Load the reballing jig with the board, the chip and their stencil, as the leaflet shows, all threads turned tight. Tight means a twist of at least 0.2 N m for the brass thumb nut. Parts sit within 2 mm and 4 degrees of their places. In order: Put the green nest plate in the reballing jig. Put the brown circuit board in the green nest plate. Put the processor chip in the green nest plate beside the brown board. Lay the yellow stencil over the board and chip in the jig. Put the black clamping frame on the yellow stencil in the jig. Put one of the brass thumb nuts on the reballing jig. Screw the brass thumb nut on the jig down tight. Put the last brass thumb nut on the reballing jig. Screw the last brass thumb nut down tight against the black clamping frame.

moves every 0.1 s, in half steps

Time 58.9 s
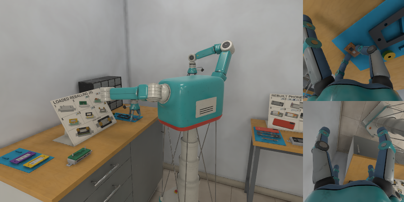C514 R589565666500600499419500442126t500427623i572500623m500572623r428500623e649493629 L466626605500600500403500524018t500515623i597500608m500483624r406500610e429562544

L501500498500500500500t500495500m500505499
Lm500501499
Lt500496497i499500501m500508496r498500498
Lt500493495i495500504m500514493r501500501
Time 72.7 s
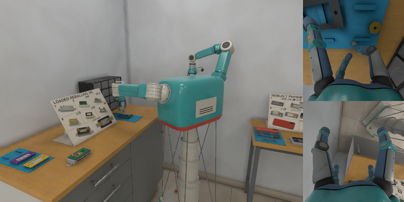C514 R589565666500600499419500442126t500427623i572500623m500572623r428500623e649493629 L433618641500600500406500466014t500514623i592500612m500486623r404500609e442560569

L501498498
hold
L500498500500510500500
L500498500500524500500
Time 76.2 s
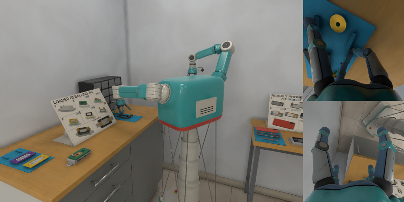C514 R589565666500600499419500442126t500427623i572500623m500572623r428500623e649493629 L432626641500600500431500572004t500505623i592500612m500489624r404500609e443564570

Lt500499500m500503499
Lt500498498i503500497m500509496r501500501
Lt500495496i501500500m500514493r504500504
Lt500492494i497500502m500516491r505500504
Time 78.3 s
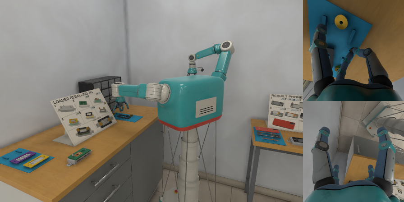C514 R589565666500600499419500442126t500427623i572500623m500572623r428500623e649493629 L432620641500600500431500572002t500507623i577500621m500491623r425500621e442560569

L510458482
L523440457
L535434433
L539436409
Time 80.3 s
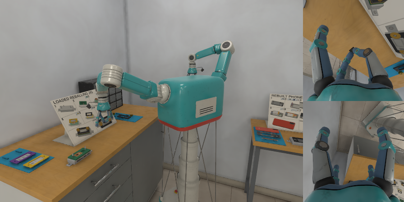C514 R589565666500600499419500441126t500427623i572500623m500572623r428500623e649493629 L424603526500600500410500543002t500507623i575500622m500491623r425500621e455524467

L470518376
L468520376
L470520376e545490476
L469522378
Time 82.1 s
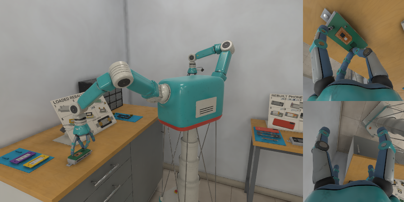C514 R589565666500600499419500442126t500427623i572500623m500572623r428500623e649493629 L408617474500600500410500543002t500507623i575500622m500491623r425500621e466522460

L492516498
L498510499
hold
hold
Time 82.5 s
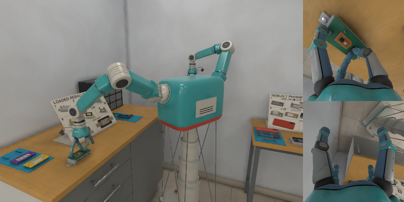C514 R589565666500600499419500442126t500427623i572500623m500572623r428500623e649493629 L407620474500600500410500543002t500507623i576500621m500491623r425500621e464523460

L500498500
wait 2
L500500500
L499502502
L499504502
hold
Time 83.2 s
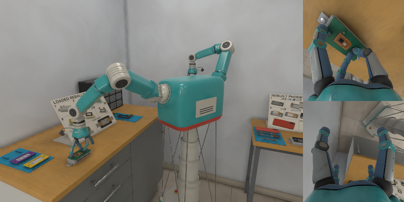C514 R589565666500600499419500442126t500427623i572500623m500572623r428500623e649493629 L407621474500600500410500543002t500507623i577500621m500491623r425500621e463523461

L502500501
L501500502
hold
L498498501
L496498499
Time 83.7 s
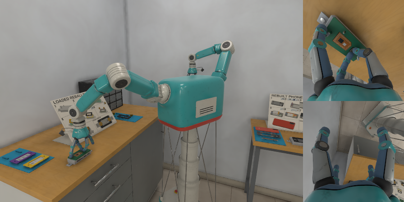C514 R589565666500600499419500442126t500427623i572500623m500572623r428500623e649493629 L407621474500600500410500543002t500506623i577500621m500491623r425500621e463523461

L497500497e501508496
L501500496
L504500495
L505500497
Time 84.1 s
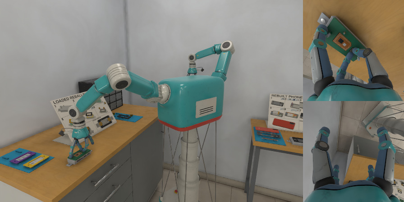C514 R589565666500600499419500442126t500427623i572500623m500572623r428500623e649493629 L407621474500600500410500543002t500506623i576500621m500491623r425500621e464524460

L506500502
L503500503
L501500504
hold
L499500502
hold
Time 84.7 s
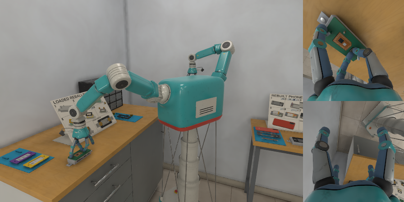C514 R589565666500600499419500442126t500427623i572500623m500572623r428500623e649493629 L407621474500600500410500543002t500506623i577500621m500491623r425500621e464524460

L500500500
hold
L500500500
Li498500501
Lt500495496i502500499m500510494r495500498
Lt500502499i511500494m500501498r489500494
Lt500507500i517500490m500495500r485500491
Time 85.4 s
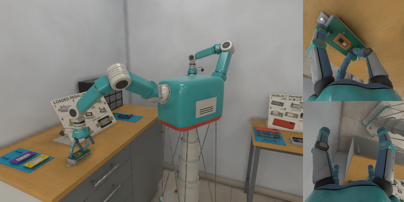C514 R589565666500600499419500442126t500427623i572500623m500572623r428500623e649493629 L407621474500600500410500543003t500507622i580500619m500491622r420500620e464524460

Lt500508501i512500492m500494501
Lt500508502i510500492r491500494
Lt500507502m500495502r494500495
L500498500i504500497r495500496
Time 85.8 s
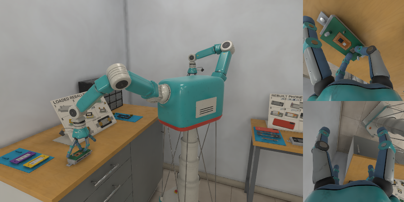C514 R589565666500600499419500442126t500427623i572500623m500572623r428500623e649493629 L407621474500600500410500543013t500513622i595500610m500487623r407500611e464524460

L500496500m500496501
L501486498
L502474499m500499500
L515464505t500498500m500501500
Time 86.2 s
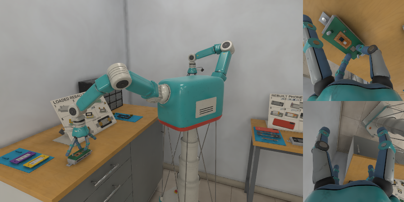C514 R589565666500600499419500442126t500427623i572500623m500572623r428500623e649493629 L407619474500600500410500543020t500517624i597500608m500484624r404500609e465523460

L531464509m500502500
L536472511t500497500
L535480510
L519490506
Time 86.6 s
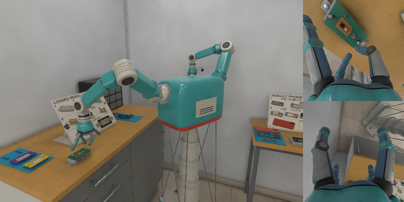C514 R589565666500600499419500442126t500427623i572500623m500572623r428500623e649493629 L414613476500600500410500543016t500514624i597500608m500485624r404500609e472519458

L506496502
hold
hold
L494482513500502500500
L483466530500504500500e494504498
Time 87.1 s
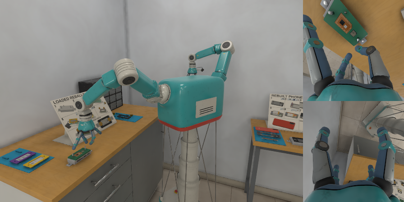C514 R589565666500600499419500442126t500427623i572500623m500572623r428500623e649493629 L414611477500600500410500543015t500514624i597500608m500486623r404500609e473518458

L469452554500510500500
L462444572500518500500
L470428581500522500500
L482412582500524500500
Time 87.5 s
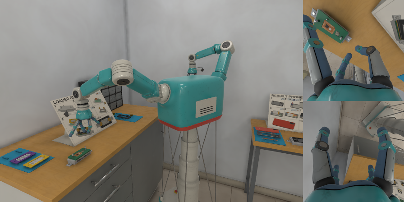C514 R589565666500600499419500442126t500427623i572500623m500572623r428500623e649493630 L408599491500600500415500553015t500514624i597500608m500486623r404500609e468519460

L497396568502524501500e493504502
L508386550502524501500e501504498
L509378534500520500500
L505378525500512500500
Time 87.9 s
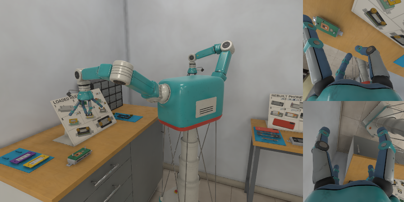C514 R589565666500600499419500442126t500427623i572500623m500572623r428500623e649493629 L408575503499600500426500567015t500514624i597500608m500486623r404500609e467519460

L500390521501506498500
L495406515
L495430509
L496454505
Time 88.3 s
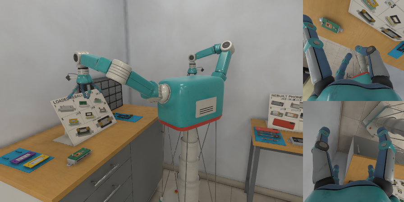C514 R589565666500600499419500442126t500427623i572500623m500572623r428500623e649493629 L408555507500600500427500569015t500514624i597500608m500486623r404500609e464519463

L499476502
hold
hold
hold
B499500495
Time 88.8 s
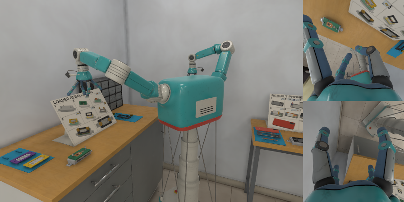C514 R589565666500600499419500442126t500427623i572500623m500572623r428500623e649493629 L407553507500600500427500569015t500514624i597500608m500486623r404500609e463519464

B498500487
B497500477
L501498498 B495500467
R502498499 B494499458
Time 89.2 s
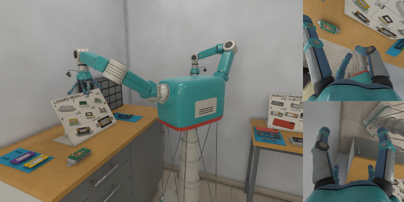C514 R596565663500600499416500446126t500427623i572500623m500572623r428500623e653493623 L405553514500600500431500573015t500514624i597500608m500486623r404500609e458519468

R502498501 L499498504 B493498450
R502498501 B492498443
B491497435
B490496427
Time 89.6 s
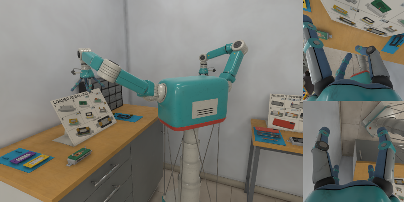C514 R613565654500600499409500459126t500427623i572500623m500572623r428500623e664493606 L403553536500600500443500582015t500514624i597500608m500486623r404500609e448519482

B489495421
L501498502 B489494413
R502498499 B488494408
B488493404
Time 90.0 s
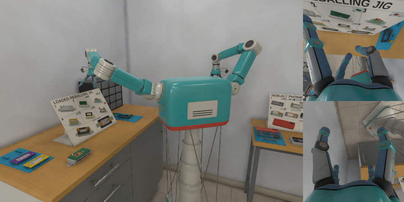C514 R635565638500600499402500479126t500427623i572500623m500572623r428500623e675493580 L404553565500600500461500592015t500514624i597500608m500486623r404500609e437519503

B488492401
B487490400
L499498502 B487489402
L500498500 B487488402
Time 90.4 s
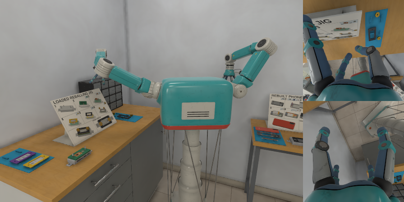C514 R652565618500600499400500499126t500427623i572500623m500572623r428500623e680494550 L411553593500600500480500598015t500514624i597500608m500486623r404500609e431519530

B487486405
B487485411
B488484417
L498498499 B489482425
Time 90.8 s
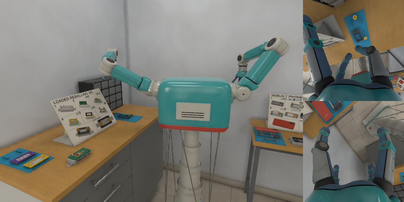C514 R665565595500600500402500520126t500427623i572500623m500572623r428500623e678494523 L425553622500600500502500600015t500514624i597500608m500486623r404500609e431519555

B489481435
B490480445
R498498501 L497498497 B491479454
L499498498 B493478465
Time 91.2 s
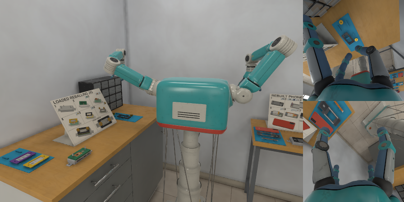C514 R672565576500600500406500535126t500427623i572500623m500572623r428500623e674493507 L439553641500600500517500599015t500514624i597500608m500486623r404500609e433519571

B494478476
L500498500
R498496499 L497498497
hold
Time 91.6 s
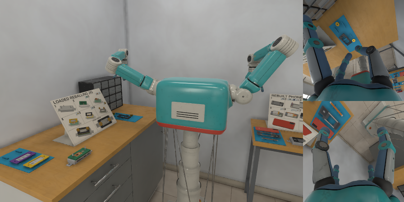C514 R673566573499600499408500539126t500427623i572500623m500572623r428500623e673493502 L442553645500600500521500598015t500514624i597500608m500486623r404500609e434519575

Le496506499
hold
L500498500
hold
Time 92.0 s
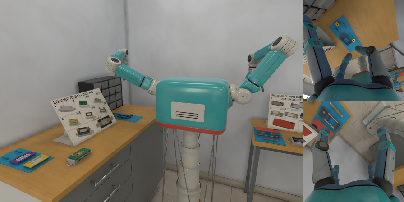C514 R673565572500600500408500539126t500427623i572500623m500572623r428500623e672493502 L442553645500600500521500598015t500514624i597500608m500486623r404500609e434519575

hold
hold
hold
B499500502
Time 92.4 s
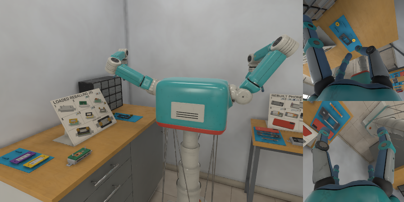C514 R673565572500600500408500539126t500427623i572500623m500572623r428500623e672493502 L442553645500600500521500598015t500514624i597500608m500486623r404500609e434519576

B495500509
B487500522
L496496493 B479500536
R496496493 B473501542
